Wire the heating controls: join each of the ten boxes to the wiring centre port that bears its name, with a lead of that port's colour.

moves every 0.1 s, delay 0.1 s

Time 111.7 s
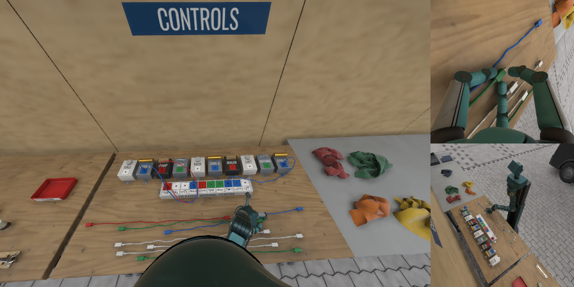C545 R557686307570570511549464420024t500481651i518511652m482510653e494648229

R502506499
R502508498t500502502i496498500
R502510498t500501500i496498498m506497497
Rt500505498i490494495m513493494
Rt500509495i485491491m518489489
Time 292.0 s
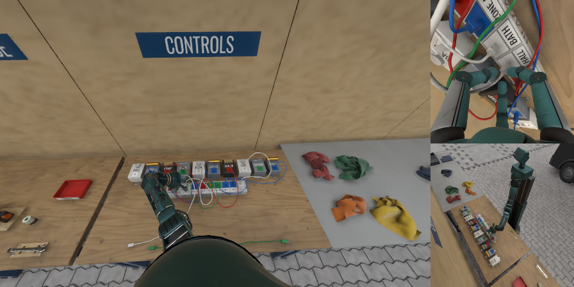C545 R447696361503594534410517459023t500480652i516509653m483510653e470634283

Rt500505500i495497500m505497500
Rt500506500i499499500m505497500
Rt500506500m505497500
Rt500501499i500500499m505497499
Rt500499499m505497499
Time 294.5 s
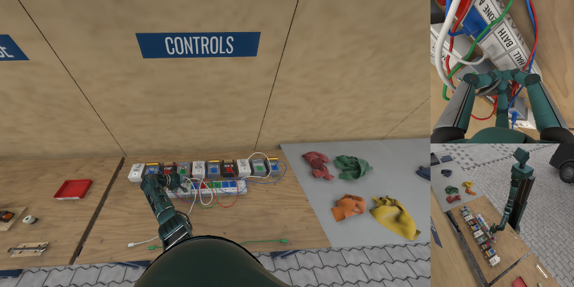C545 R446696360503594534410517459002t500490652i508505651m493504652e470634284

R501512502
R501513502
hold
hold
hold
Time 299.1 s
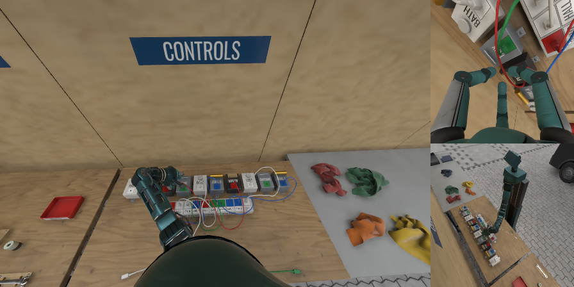C545 R446678355503594534410517459027t500479653i519511653m481511652e472637279

R491489462499504516500
R490489455499506524500
R490492452498508530500
R489496452496509533500
R488500451493511534500
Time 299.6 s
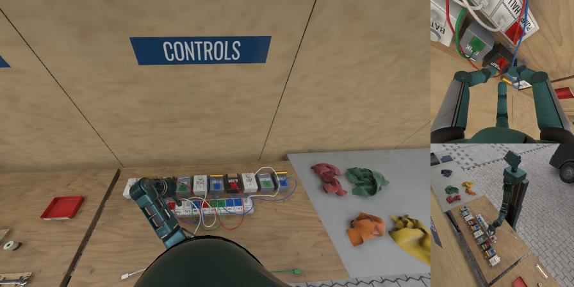C545 R441673335472590534407483468027t500479653i519511653m481511652e480644268

R488503449491512534500
R488505447487514531500
R487507445482516529500
R486508446478517525500
R486509447475517522500
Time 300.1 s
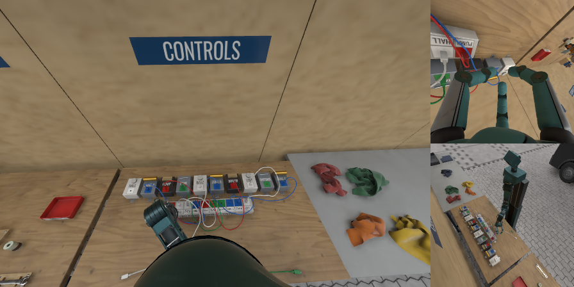C545 R433674308435571529426433499027t500479653i519511653m481511652e497650249

R485509448472516518500
R485510450469516514500
R484512451467515509500
R483514452465514505500
R482517453464511501500
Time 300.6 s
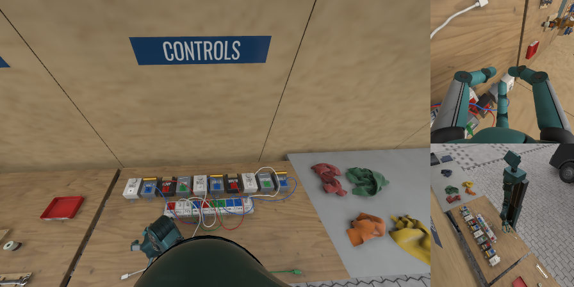C545 R426679282426565516451431553027t500479653i519511653m481511652e506650240

R480520454466509498500
R480522460474505496500
R482522466483502496500
R487516477
R493510487
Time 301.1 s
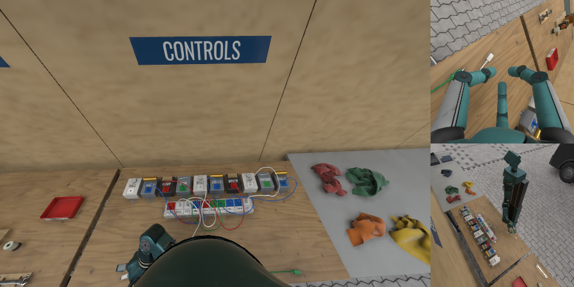C545 R417689261430571494457464583027t500479653i519511653m481511652e505650242

R497504495
hold
hold
R500500501
hold
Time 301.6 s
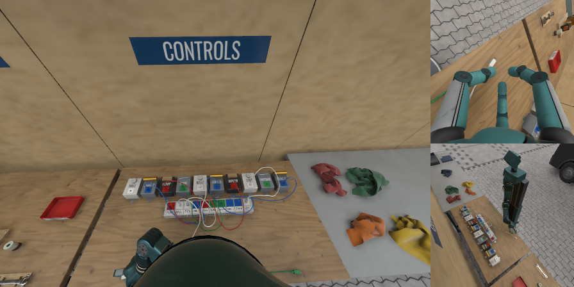C545 R416690259429571493456464583027t500479653i519511653m481511652e505650242

hold
R500502500
R500509500e499509501
R500518500e499518501
R500524500e499524501
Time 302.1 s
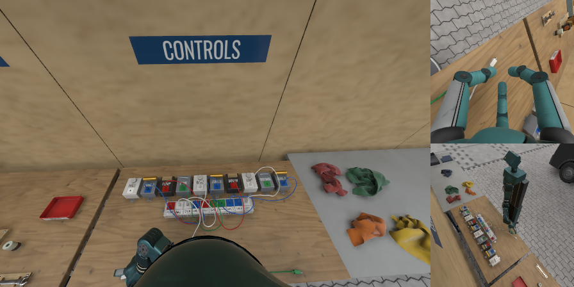C545 R416691259430571493456464583027t500479653i519511653m481511652e505649243

R500524500e499523500
R500521500e499522501
R500513500e499516501
hold
hold
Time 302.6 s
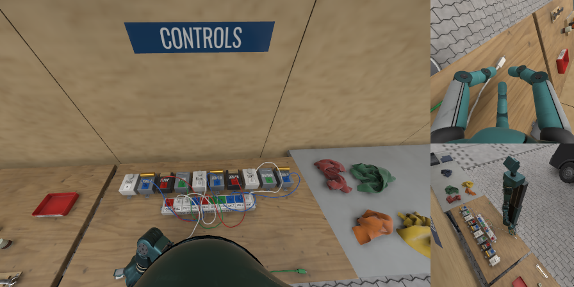C545 R416690259429571493456464583027t500479653i519511653m481511652e505650242

hold
hold
hold
R492506500499493500500
R484512500499486499500
R478514501500483499500
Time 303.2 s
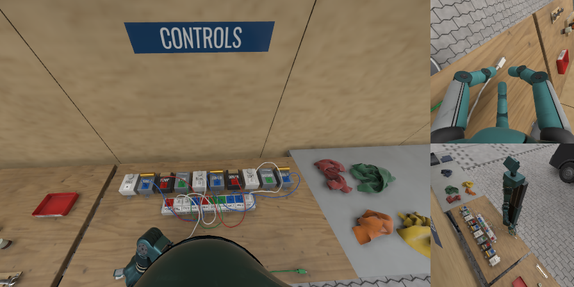C545 R415691259430571491454465581027t500479653i519511653m481511652e503650244

R478514500500484500500
R483515499500490500500
R490516497
R495513497500499500500
R496510498t500503500i497498500m502499500
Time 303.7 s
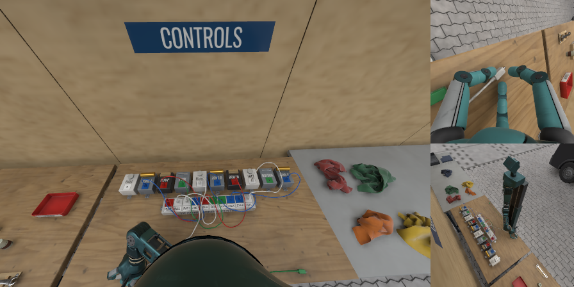C545 R406699258434571476438465570027t500479653i519511653m481511652e491649251

R497506499t500505500i495497499m504498500
R499506500i495497500
R499507501t500502501m503498501
R500509501t500499500i498499499m501499500
R500509500t500504498i492496495m506496497
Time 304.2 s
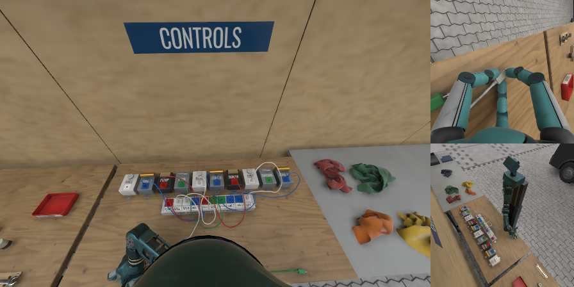C545 R404701257433570475437465569015t500485651i514508653m485508652e489649251

Rt500509496i487492492m512493493
Rt500510495i487492492m513492492
R500507500t500509496i492495495
R500500500
R501491501
